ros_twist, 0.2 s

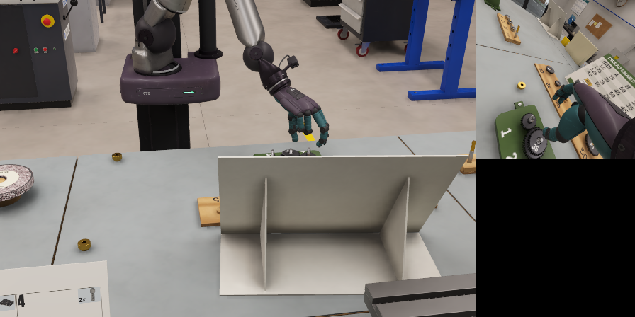R 426 375 96, 12 13 -98, 71 69 17, 62, tips 15 8 125, 24 85 125, 6 85 125, -10 40 66, -21 39 59. Base. Camera 1657 86 699, -88 8 -47, 9 100 0

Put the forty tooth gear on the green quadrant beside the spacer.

twist: {linear: {x: 0.139, y: 0.191, z: 0.003}, angular: {x: 0.30, y: -0.32, z: 0.06}}
gripper: {position: 0.062}
thumb: {thumb_x: 0.000, thumb_y: 0.000, thumb_z: 0.000}
index: {index_x: 0.000, index_y: 0.000, index_z: 0.000}
middle: {middle_x: 0.000, middle_y: 0.000, middle_z: 0.000}
ring: {ring_x: 0.000, ring_y: 0.000, ring_z: 0.000}
little: {little_x: 0.000, little_y: 0.000, little_z: 0.000}
cmd_vel: {linear: {x: 0.000, y: 0.000}, angular: {z: 0.00}}
